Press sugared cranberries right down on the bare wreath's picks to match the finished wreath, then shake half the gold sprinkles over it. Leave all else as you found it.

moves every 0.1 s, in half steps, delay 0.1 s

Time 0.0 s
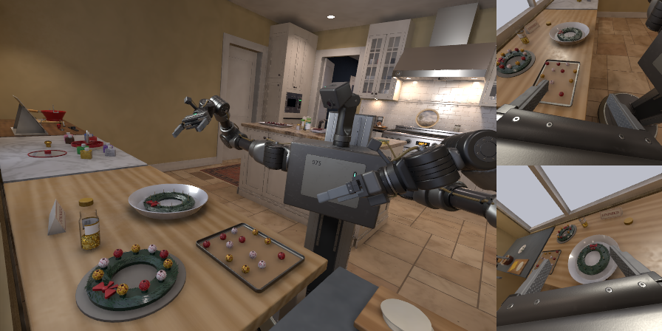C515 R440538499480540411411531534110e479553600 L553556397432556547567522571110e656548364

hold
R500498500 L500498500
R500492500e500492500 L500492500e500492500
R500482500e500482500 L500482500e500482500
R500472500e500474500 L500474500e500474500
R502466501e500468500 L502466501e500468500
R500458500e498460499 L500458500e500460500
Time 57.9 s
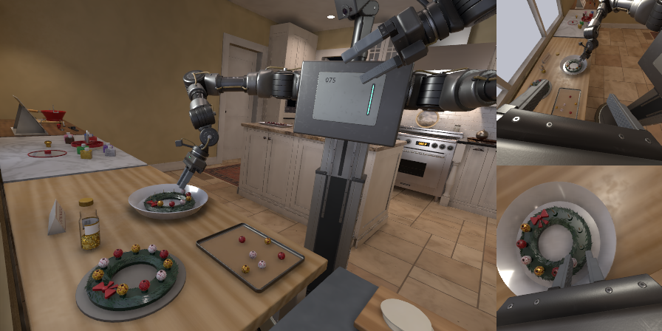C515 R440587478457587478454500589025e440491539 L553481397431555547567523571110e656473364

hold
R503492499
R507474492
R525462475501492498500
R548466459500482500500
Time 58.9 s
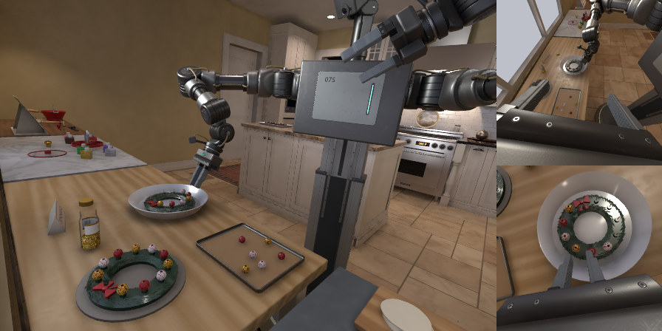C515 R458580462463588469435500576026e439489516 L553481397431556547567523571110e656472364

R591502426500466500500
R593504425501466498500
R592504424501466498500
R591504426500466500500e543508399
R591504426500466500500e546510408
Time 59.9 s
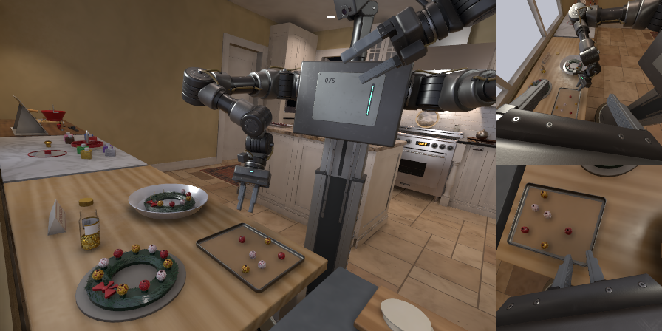C515 R504583425487588454404499526026e457495466 L553481397432556547567522571110e656473364

R572522442500484500500
R561524453500490500500e547522452
R540516468498492499500e530510473
R518508486e513504490
Re503502499
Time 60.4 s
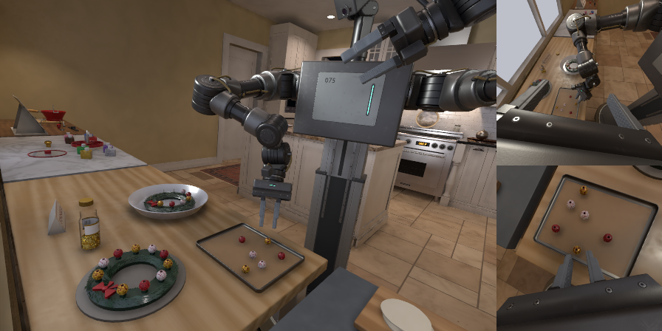C515 R520588412494588453401500513026e467500455 L553481397432556547567522571110e656473364

hold
hold
hold
R498520484
R494538472
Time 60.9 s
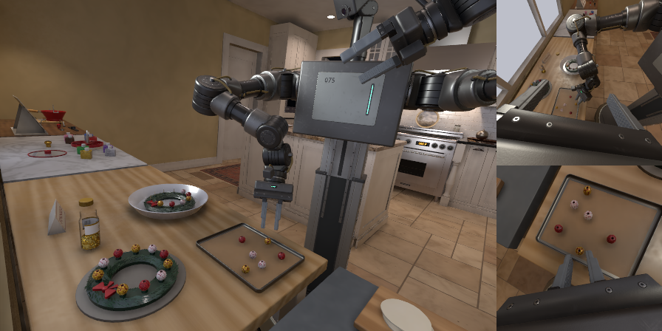C515 R520588412494588453401500512026e468500455 L553481397432556547567522571110e656473364

R494542476
R497530486
R500516496
hold
hold
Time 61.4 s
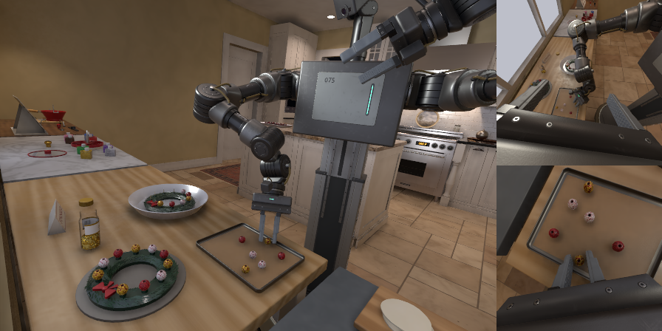C515 R519596407494588453401500512026e468507457 L553481397432556547567522571110e656473364

R500500500500500500497
hold
hold
hold
hold
hold
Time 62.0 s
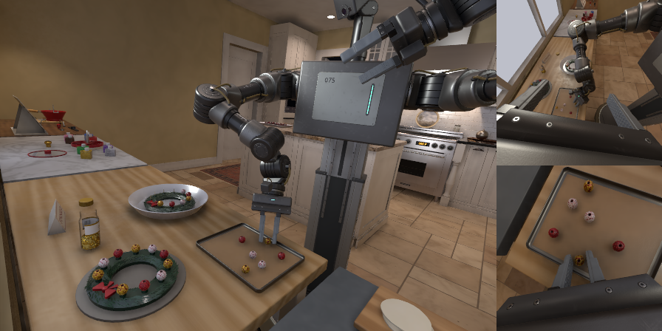C515 R519596407494588453401500512026e468507457 L553481397432556547567522571110e656473364

R500498500500500500497
hold
R500500500500500500497
hold
R500498500500500500497
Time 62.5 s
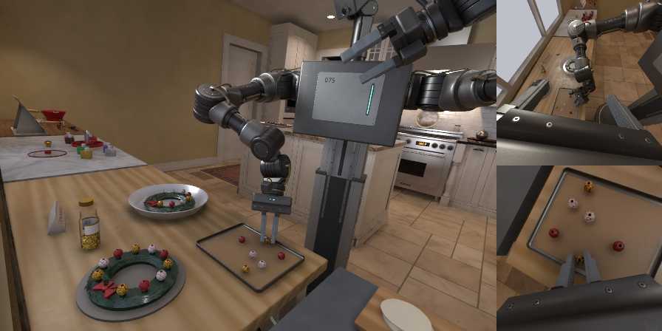C515 R519596407494588453401500512019e468507457 L553481397432556547567522571110e656473364

R499482502
R496460505
R483436515
R470426527500502500500
R454444540500514500500
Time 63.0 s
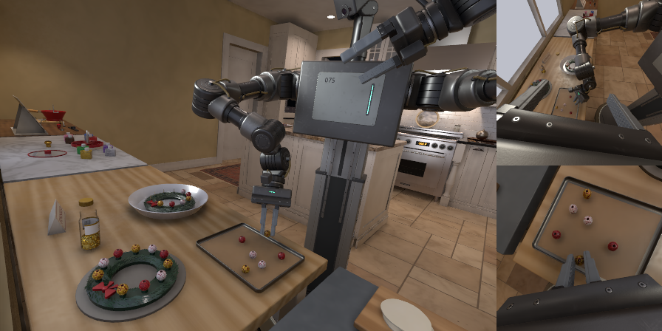C515 R518589408494588453401500512018e466501457 L553481397432556547567522571110e656473364

R440472550502526501500
R426490559502534501500e471478530
R416496568500534500500e462480548
R411500575500534500500
R410500577500534500500
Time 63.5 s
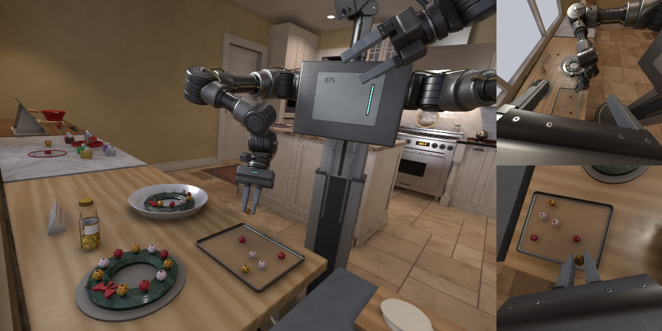C515 R502581422485588455406500533018e458493465 L553481397432555547567522571110e656473364

R412500577502534501500
R412500577502534501500
R413500576500534500500
R412500578500534500500e461488594
R412500578500534500500
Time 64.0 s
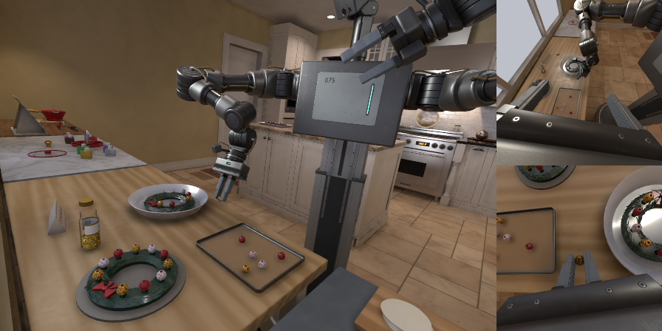C515 R479581441472588462420501560018e446491485 L553481397432556547567522571110e656473364

R410498577499534502500
R414498574502534501500
R419498571502534501500
R428500564500532500500
R433502562500530500500e495490580
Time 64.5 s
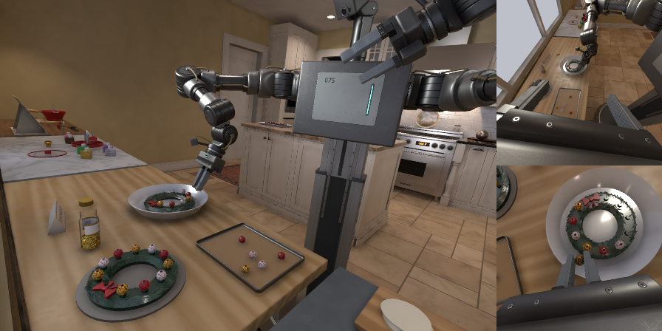C515 R457580460462588472441500581018e439489512 L553481397432556547567522571110e656473364

R431506561499522502500
R429508561499516502500
R441508552502510501500
R460506536500508500500
R481502516
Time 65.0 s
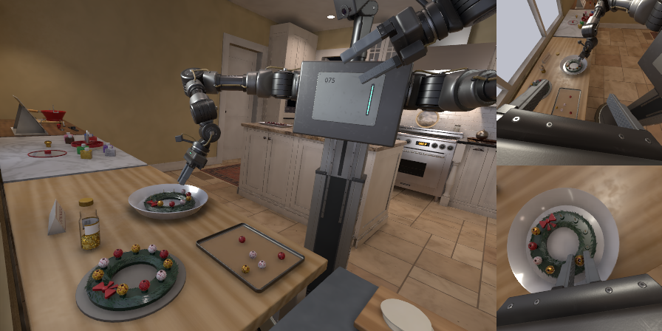C515 R440582476457588480457500590018e439488535 L553481397432556547567522571110e656473364

hold
hold
hold
hold
R485510494
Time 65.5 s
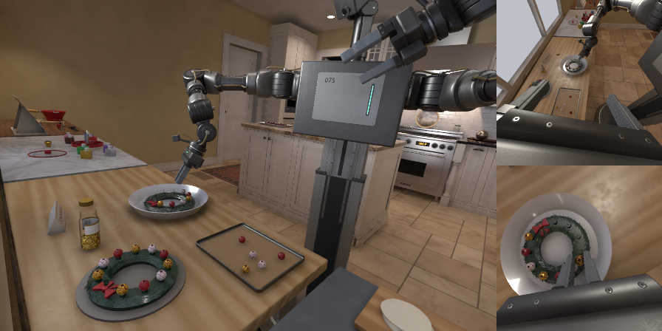C515 R438582478457588480459500591018e440488539 L553481397432556547567522571110e656473364

R475518488
R478522491
R491522496
R500524500
R502524501500500500508
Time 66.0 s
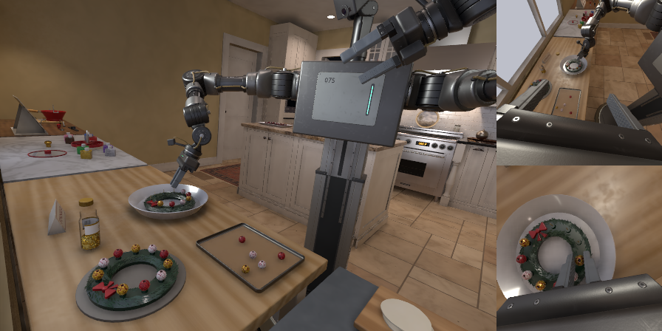C515 R434586476457588480459500591018e440490538 L553481397432556547567522571110e656473364

R502518501
hold
hold
R500494500
R500476500
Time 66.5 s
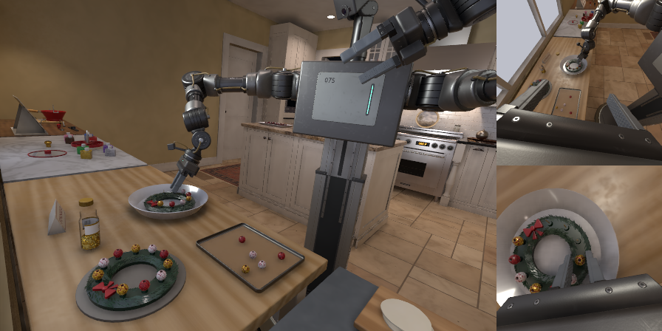C515 R434590476457588480459500591026e440491537 L553481397432556547567522571110e656473364

R501460498
R506468483
R509488471
R506506472
R501516487e498502478
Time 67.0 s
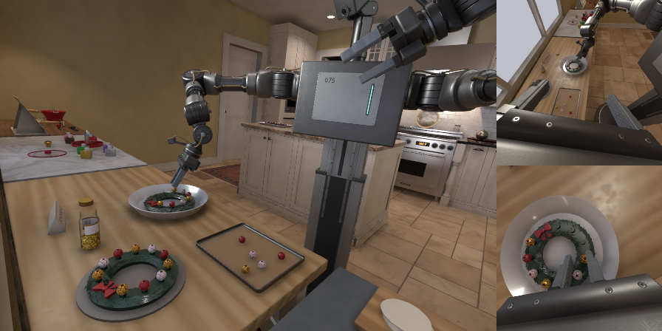C515 R435584473457588480459500591026e440489535 L553481397432556547567522571110e656473364

R500518500e497500490
R501516503
R501512503
hold
hold
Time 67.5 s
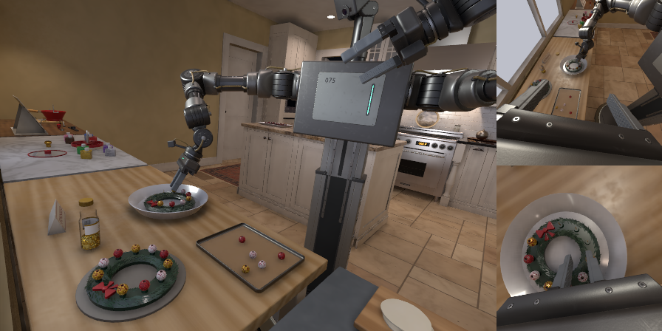C515 R435587472456588480459500591026e439490531 L553481397431556547567523571110e656473364

hold
hold
R502492501
R508474497
R526462478498492499500
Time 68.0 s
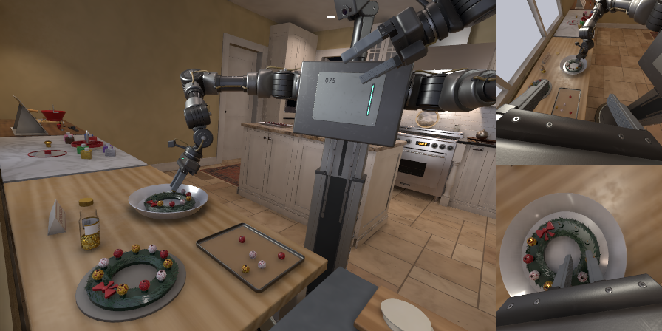C515 R435586472456588481459500591026e439490531 L553481397432556547567522571110e656473364

R546464458500482500500
R567480438500474500500
R579496423500468500500
R587504420500466500500e505504399
R586506422500466500500
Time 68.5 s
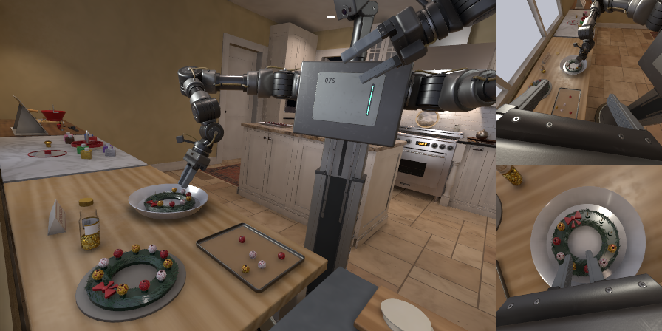C515 R448580460461588473444500583026e439488520 L553481397432556547567522571110e656473364

R589504421500464500500
R589506421500464500500
R589504421500464500500
R589506421498464499500e530506411
R585504424498464499500e530508422
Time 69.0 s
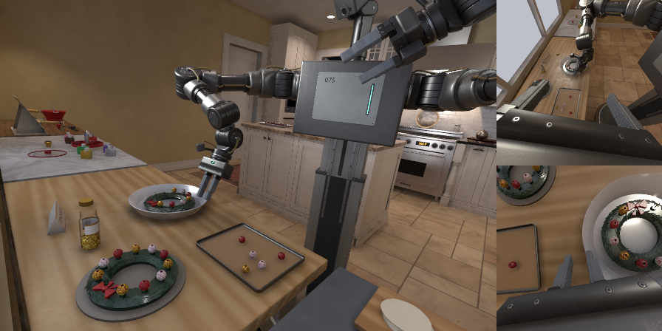C515 R470581440470588463421500562026e443491494 L553481397432556547567522571110e656473364

R581504429500464500500e529510430
R574508436500468500500
R568510441498472499500
R568518441498478499500
R569524439500486500500
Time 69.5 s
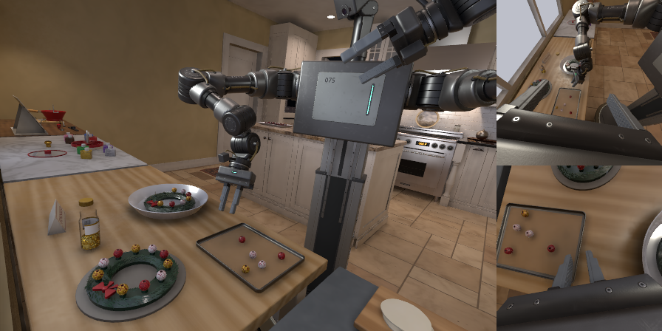C515 R490583422483588455407500536026e451494476 L553481397432556547567522571110e656473364

R556522449500490500500
R539516466
R518508486498496499500
hold
R497500501
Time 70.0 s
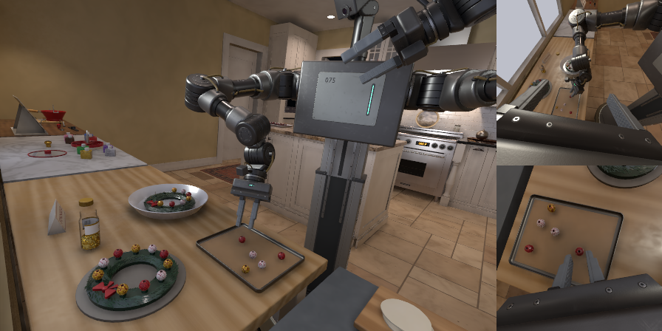C515 R503588411487588454404500528026e459499465 L553481397432556547567522571110e656473364

hold
hold
R497520486e506508496
R495538474
R493542478
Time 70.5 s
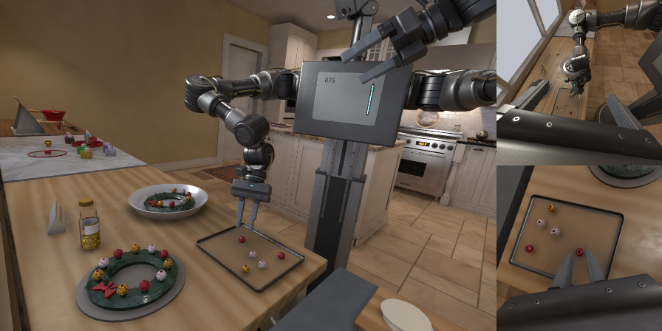C515 R502589410487587453404500528026e459500465 L553481397432556547567522571110e656473364

R496530488
R498516495
hold
hold
R500500500500500500497
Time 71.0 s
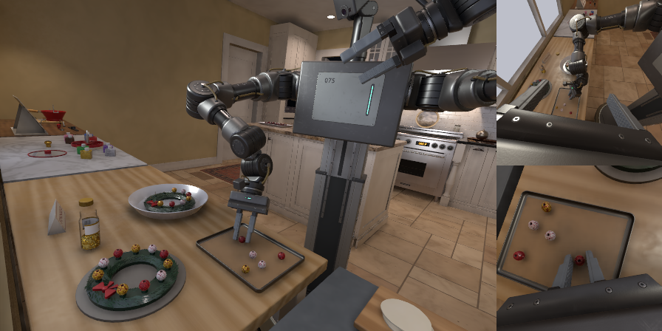C515 R501596407487587453404500527026e460504465 L553481397432556547567522571110e656473364

hold
hold
R499500502500500500497
hold
R500498500500500500497
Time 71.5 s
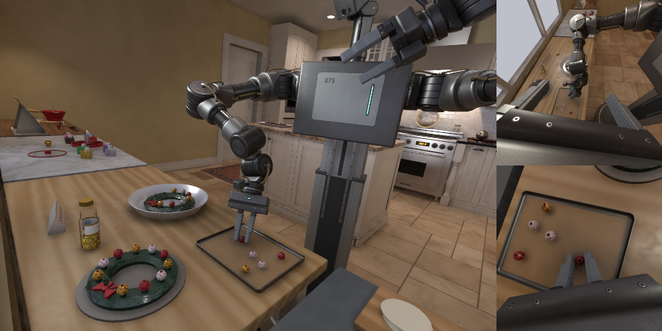C515 R501596407487588453404500527020e460504465 L553481397432556547567522571110e656473364

hold
R500500500500500500497
hold
hold
R500496500
R499480502
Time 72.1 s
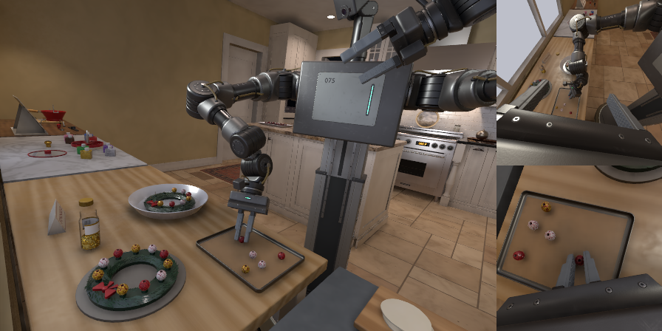C515 R501596407487588453404500527017e460504465 L553481397432556547567522571110e656473364

R497460503
R485438516
R471426530500502500500
R453442544500514500500
R440472556500526500500e473468537
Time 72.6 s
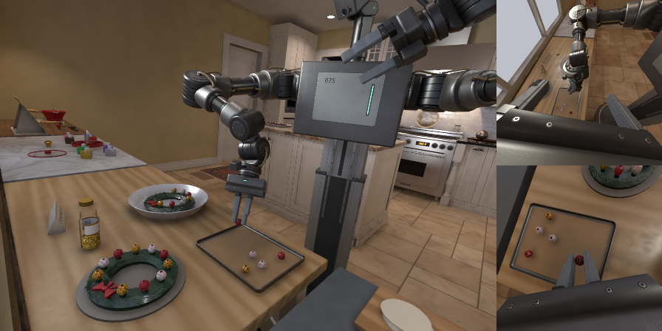C515 R497583411486587453404500529017e456496468 L553481397432555547567522571110e656473364

R425492567502532501500
R417498575502534501500
R413500580500534500500
R414498583500532500500
R414498583500532500500e469488585
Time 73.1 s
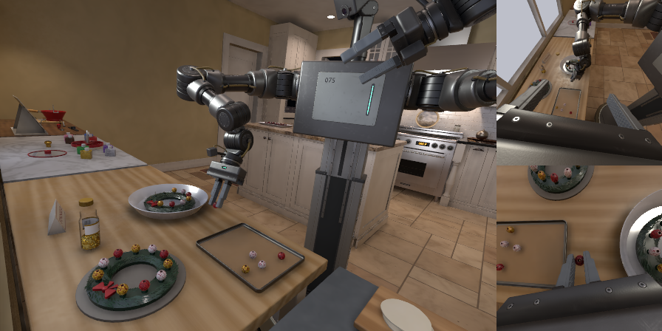C515 R477581429474587459416501554017e447491482 L553481397432556547567522571110e656473364

R413498582500532500500
R415500581500532500500
R416500579502532501500
R416500579502532501500
R416498579500534500500
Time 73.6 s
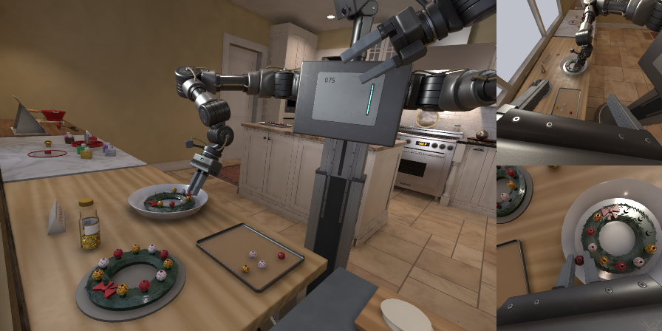C515 R455581450464588468435500576017e440490506 L553481397432556547567522571110e656473364

R424500574500534500500e494490577
R431502568499530502500e498488566
R432504566501522503500e503498574
R432506566502514501500e504500589
R442508555500510500500
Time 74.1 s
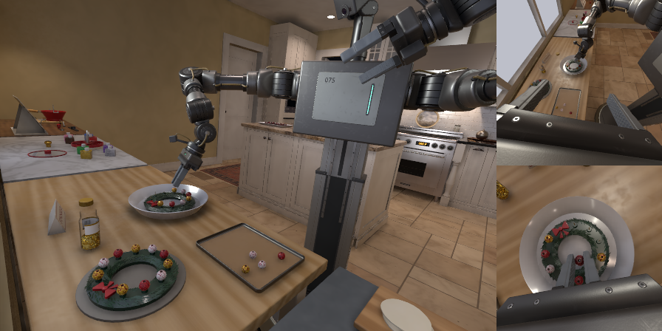C515 R436581468457588479455500589017e439488527 L553481397432556547567522571110e656473364

R461506539500506500500
R482504519500504500500
hold
hold
hold
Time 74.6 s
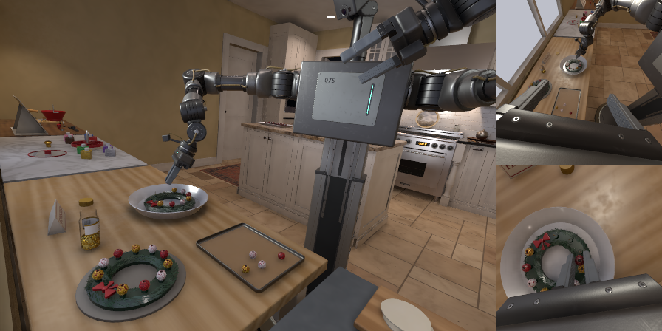C515 R429582475456588480459500591017e440488539 L553481397432556547567522571110e656473364

hold
R484508496
R470516488
R476520489
R491520495
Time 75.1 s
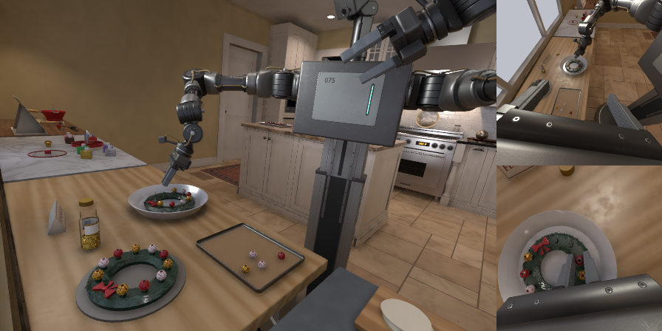C515 R425584473456588480459500591017e440489538 L553481397432556547567522571110e656473364

R500524500
R501526503500500500509
R502518501
hold
R500500500
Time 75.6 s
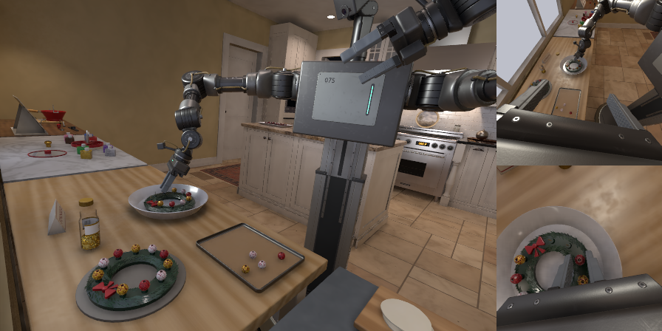C515 R425590473456588480459500591026e440491536 L553481397432556547567522571110e656473364

R499496502
R499478502
R501460498
R505466482
R510488469
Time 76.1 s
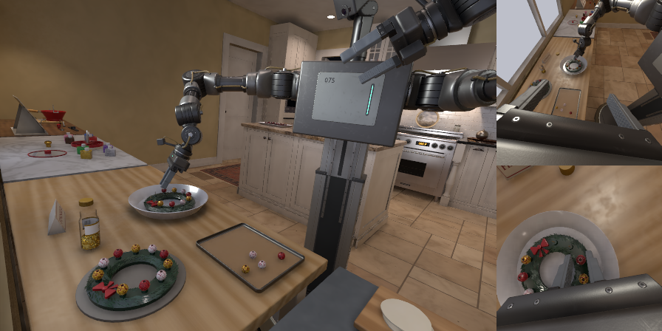C515 R425585473456588480459500591026e440490537 L553481397432556547567522571110e656473364

R508506473
R502516488
R500518500
R499516502
R501512503
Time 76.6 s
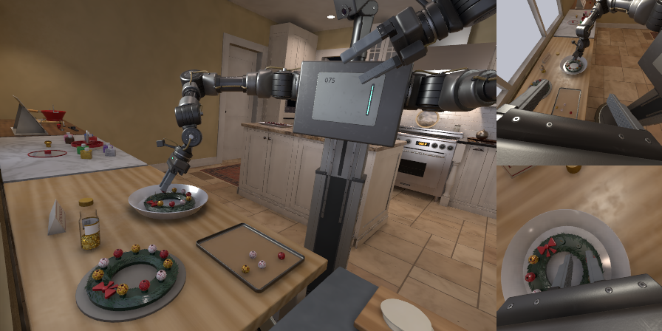C515 R426586468456588480459500591026e439490532 L553481397432556547567522571110e656473364

hold
hold
hold
hold
R502492501
R508474497501498498500e498482499
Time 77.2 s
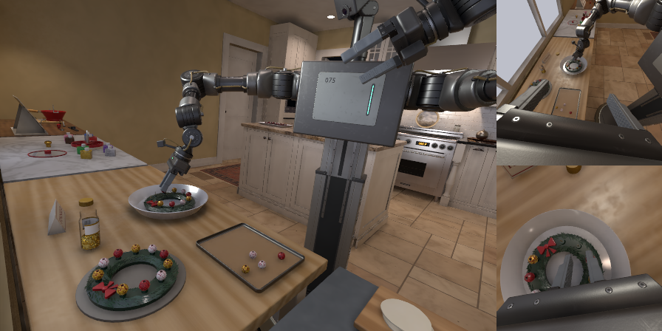C515 R426587468455587480459500591026e439491532 L553481397432556547567522571110e656473364

R523462479498494499500
R543464461498486499500
R566478440500478500500
R578492427500474500500
R584502421500472500500
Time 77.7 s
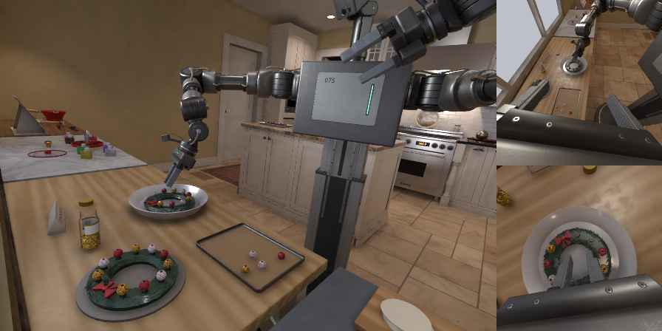C515 R434580462458588476451500587026e439488526 L553481397432556547567522571110e656473364

R583506423500470500500e507506410
R585504424499470502500e508506407
R585502424499470502500e513504406
R585504424498470499500e519506413
R585504424498470499500
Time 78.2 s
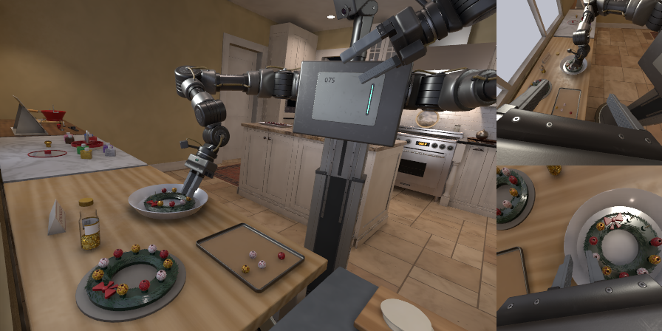C515 R456581442465587466430500572026e440489503 L553481397432556547567522571110e656473364

R585504424500470500500
R585502424500470500500
R585504424500470500500
R585504425498470499500e540506425
R584504427498470499500e537506431
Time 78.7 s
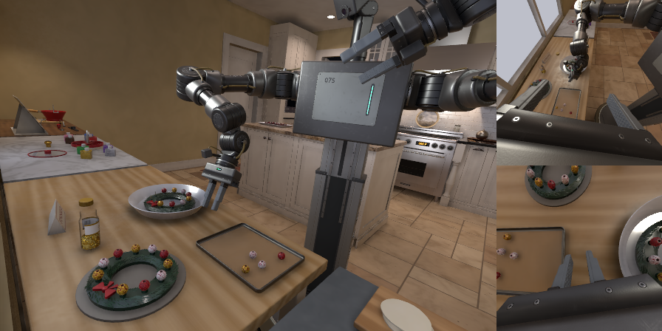C515 R478582422475587458414500551026e448492481 L553481397432556547567522571110e656473364

R579504430500468500500
R575506435500470500500
R571510439498474499500
R570518441498482499500
R567524442500486500500
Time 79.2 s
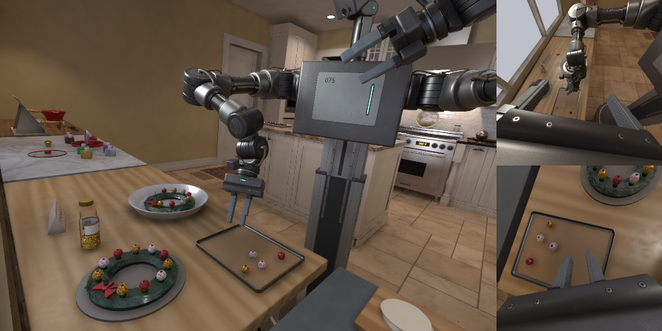C515 R498584404487587452404500527026e458495465 L553481397432556547567522571110e656473364

R555522453500490500500
R536516467498494499500
R517506485498496499500
R503502497
hold
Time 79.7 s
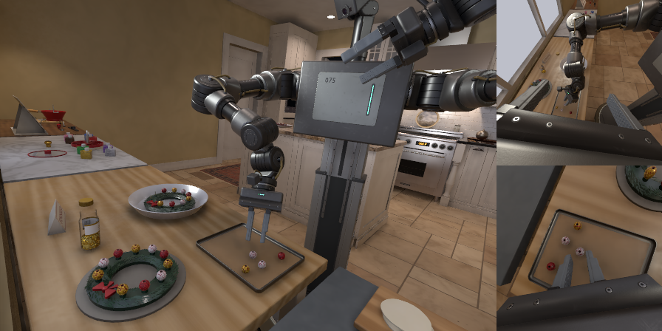C515 R510588394491587451402500519026e467500456 L553481397432556547567522571110e656473364

hold
hold
R497520486e509506493
R494538476
R495540479
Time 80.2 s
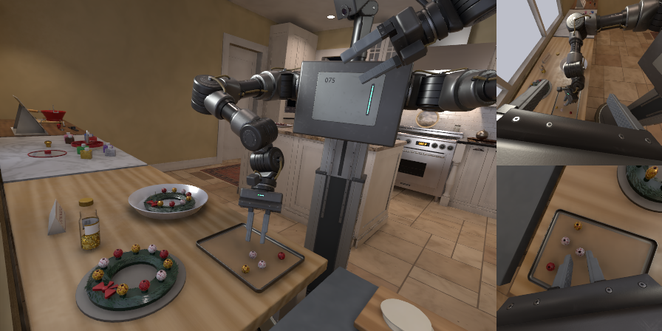C515 R509589393491587451402500519026e467500456 L553481397432556547567522571110e656473364

R496530488
R498516495
hold
hold
R500500500499500502497
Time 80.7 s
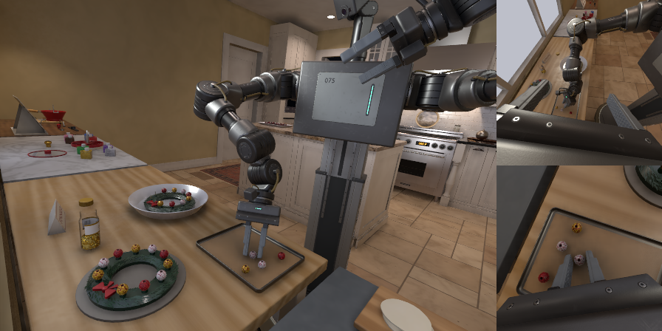C515 R509596390491587451402501519026e469504455 L553481397432556547567522571110e656473364

R500500500
R500500500500500500497
hold
R500498500500500500497
hold
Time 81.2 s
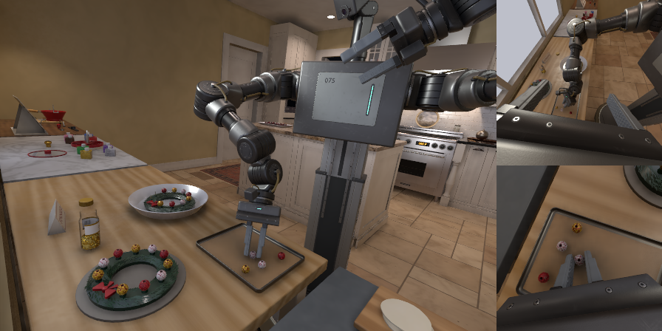C515 R509596390491587451402500519021e469504455 L553481397432556547567522571110e656473364

R502500501500500500497
hold
R500496500
R497480501
R494458504
R483436517
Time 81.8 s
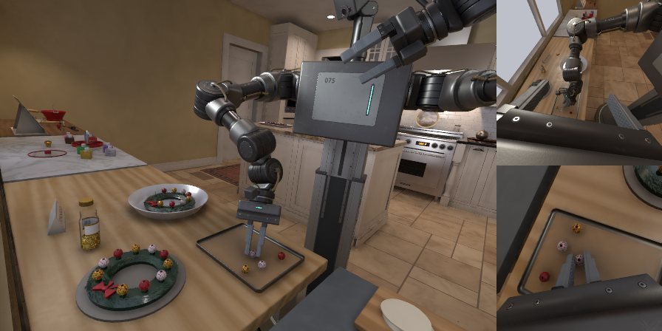C515 R509595390491587451402500519018e469503455 L553481397432556547567522571110e656473364

R467424530500502500500
R448446546500514500500
R434474560500526500500
R421492572500532500500e459484551
R415498576502530501500
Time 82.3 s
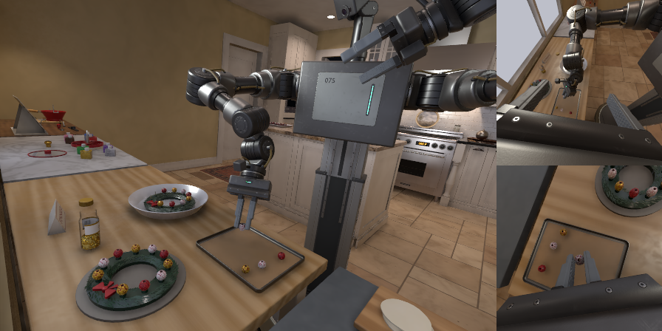C515 R499581399486586451404500528018e460494463 L553481397432556547567522571110e656473364

R411500579502530501500
R411500581500530500500
R411500581500528500500
R411500581500528500500e462486582
R413498580500530500500e466488581
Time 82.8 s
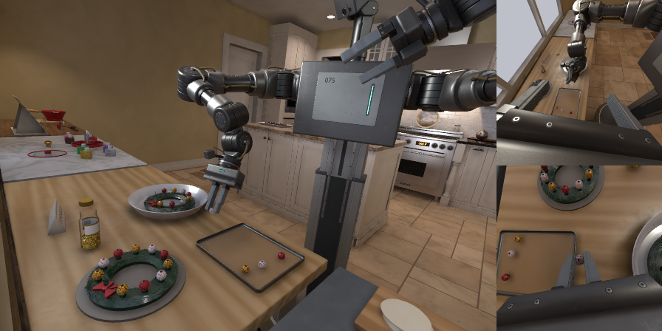C515 R476581419474586457415500552018e448492481 L553481397432556547567522571110e656473364

R413498580500530500500e468492588
R413500580502530501500e472494588
R411500581502528501500e478490590
R413500582500530500500
R413500582500530500500
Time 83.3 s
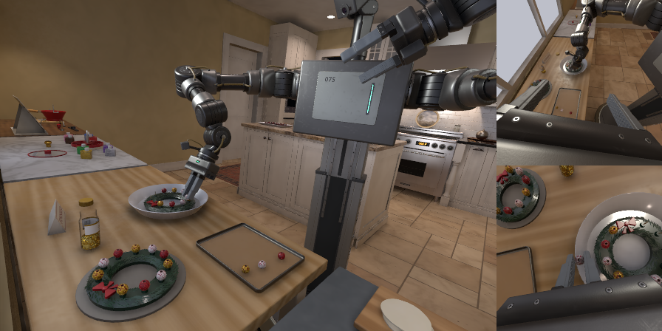C515 R453580440464587465431500572018e440489504 L553481397432555547567522571110e656473364

R420498574500530500500
R426502568500530500500
R426504568500524500500
R426506568502516501500
R442508557501510503500
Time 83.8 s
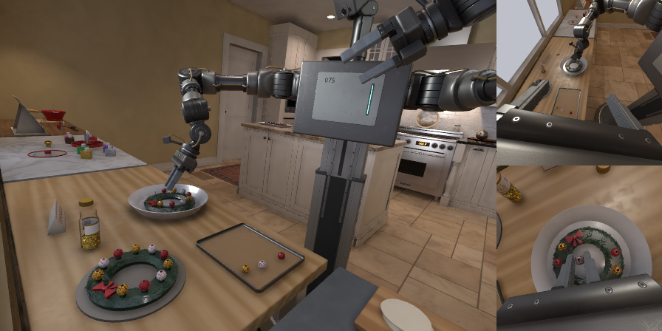C515 R433581459457587475451501587018e439489525 L553481397432556547567522571110e656473364

R460506538499506502500
R480504518500504500500
R494500504500502500500
hold
hold
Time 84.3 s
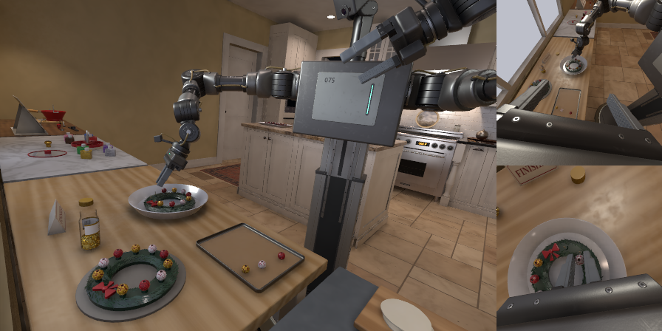C515 R424582467455587478456500590018e440489535 L553481397432556547567522571110e656473364

hold
R485508494
R473518487e498500484
R476522489
R491520495
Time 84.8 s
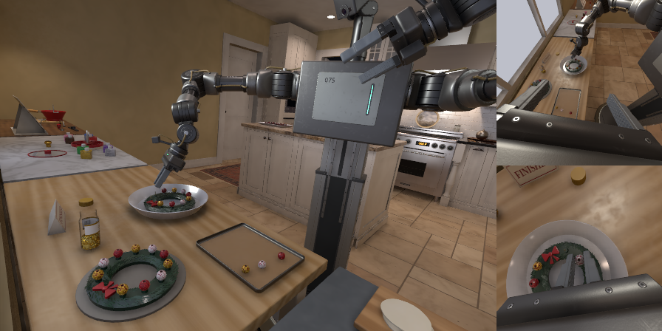C515 R421584466455587478456500590018e439489533 L553481397432556547567522571110e656473364

R500524500
R501526503500500500508
R501518503
hold
hold
